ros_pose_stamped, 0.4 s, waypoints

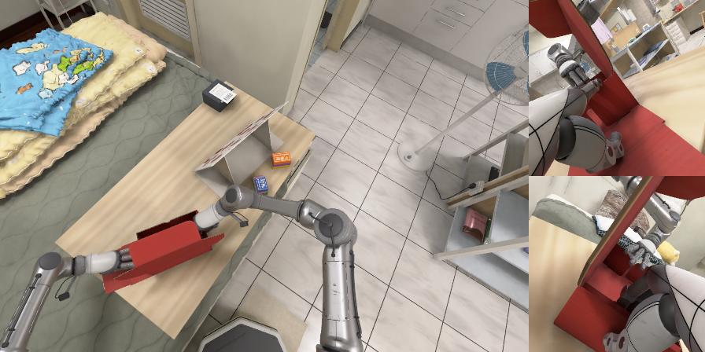R 646 -119 162, -1 20 -98, 3 98 20, 9, tips 17 39 133, 25 64 135, 7 64 135, -11 44 62. L 657 173 110, -10 -38 -92, 19 90 -39, 83, tips 23 -68 120, 37 -164 91, 6 -170 105, -24 -163 96. Base. Camera 397 -134 1140, 33 -28 -90, -45 -88 11
right_pose: {position: {x: 0.6456, y: -0.1191, z: 0.1616}, orientation: {x: -0.016, y: -0.995, z: -0.101, w: 0.008}}
right_gripper: {position: 0.0091}
right_thumb: {thumb_x: 0.0167, thumb_y: 0.0389, thumb_z: 0.1334}
right_index: {index_x: 0.0254, index_y: 0.0642, index_z: 0.1351}
right_middle: {middle_x: 0.0067, middle_y: 0.0643, middle_z: 0.1351}
right_ring: {ring_x: -0.0108, ring_y: 0.0444, ring_z: 0.0622}
left_pose: {position: {x: 0.6572, y: 0.1730, z: 0.1101}, orientation: {x: -0.104, y: -0.974, z: 0.197, w: 0.033}}
left_gripper: {position: 0.0829}
left_thumb: {thumb_x: 0.0226, thumb_y: -0.0678, thumb_z: 0.1202}
left_index: {index_x: 0.0374, index_y: -0.1640, index_z: 0.0908}
left_middle: {middle_x: 0.0061, middle_y: -0.1697, middle_z: 0.1053}
left_ring: {ring_x: -0.0239, ring_y: -0.1630, ring_z: 0.0960}
base: {forward: 0.0000, left: 0.0000, turn_left: 0.000}

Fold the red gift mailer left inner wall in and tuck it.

right_pose: {position: {x: 0.6439, y: -0.1187, z: 0.1622}, orientation: {x: -0.018, y: -0.993, z: -0.111, w: 0.022}}
right_gripper: {position: 0.0000}
right_thumb: {thumb_x: 0.0177, thumb_y: 0.0522, thumb_z: 0.1294}
right_index: {index_x: 0.0243, index_y: 0.0575, index_z: 0.1333}
right_middle: {middle_x: 0.0066, middle_y: 0.0575, middle_z: 0.1322}
right_ring: {ring_x: -0.0108, ring_y: 0.0457, ring_z: 0.0616}
left_pose: {position: {x: 0.6567, y: 0.1743, z: 0.1018}, orientation: {x: -0.105, y: -0.978, z: 0.179, w: 0.033}}
left_gripper: {position: 0.0797}
left_thumb: {thumb_x: 0.0223, thumb_y: -0.0678, thumb_z: 0.1203}
left_index: {index_x: 0.0378, index_y: -0.1579, index_z: 0.1009}
left_middle: {middle_x: 0.0058, middle_y: -0.1694, middle_z: 0.1057}
left_ring: {ring_x: -0.0253, ring_y: -0.1596, ring_z: 0.1003}
base: {forward: -0.0001, left: 0.0000, turn_left: 0.000}
